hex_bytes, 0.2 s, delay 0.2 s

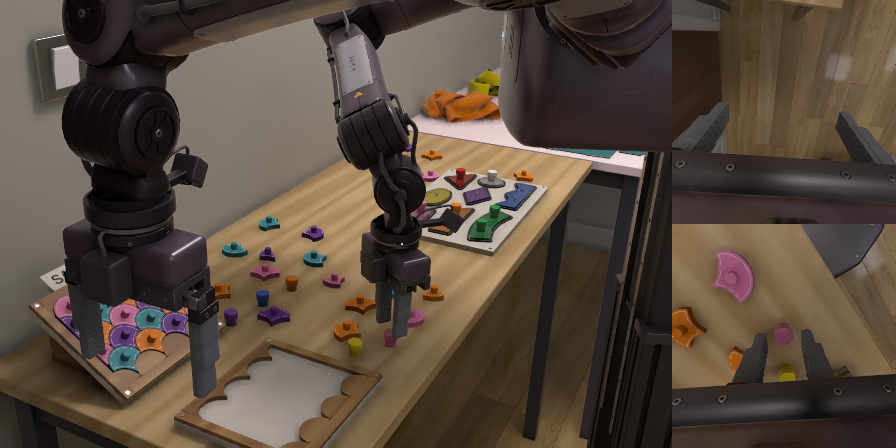R 87 569 954, 0 100 0, 46 0 -89, 34. L -157 374 559, 0 100 0, 89 0 -46, 110. Base. Camera 609, 1 40 92, 100 -1 0

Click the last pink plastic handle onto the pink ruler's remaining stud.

7FD7FE838800800800B13800800800800800800000800800800
